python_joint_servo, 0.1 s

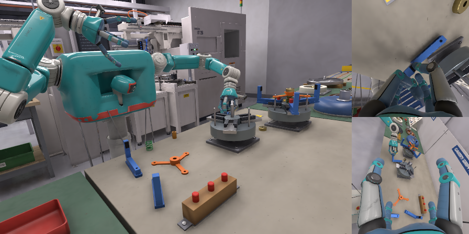R joints 65 41 -8 133 82 -87 127, 368 -79 399, 40 79 -46, 85 -51 -15, 126, tips 0 -73 123, 72 0 123, 0 72 123, -72 0 123. L joints 32 86 -43 104 -70 55 31, 430 386 59, 20 -48 -86, 96 29 6, 13, tips 0 15 123, -17 0 79, 0 -12 121, -23 0 123. Torso joints 454. Base. Camera 979 -412 330, -73 62 -27, 66 74 -9
right.servo_j([1.131, 0.708, -0.141, 2.322, 1.434, -1.517, 2.218])
right.gripper.move(0.126)
right.move_thumb(0.000, -0.073, 0.123)
right.move_index(0.072, 0.000, 0.123)
right.move_middle(0.000, 0.072, 0.123)
right.move_ring(-0.072, 0.000, 0.123)
left.servo_j([0.556, 1.505, -0.754, 1.818, -1.217, 0.958, 0.542])
left.gripper.move(0.013)
left.move_thumb(0.000, 0.015, 0.123)
left.move_index(-0.017, 0.000, 0.079)
left.move_middle(0.000, -0.012, 0.121)
left.move_ring(-0.023, 0.000, 0.123)
torso.move(0.454)
base.move(0.000, 0.000, 0.000)

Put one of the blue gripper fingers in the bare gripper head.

left.servo_j([0.652, 1.520, -0.811, 1.900, -1.397, 1.044, 0.708])
left.gripper.move(0.000)
left.move_thumb(0.000, 0.005, 0.118)
left.move_middle(0.000, 0.000, 0.114)
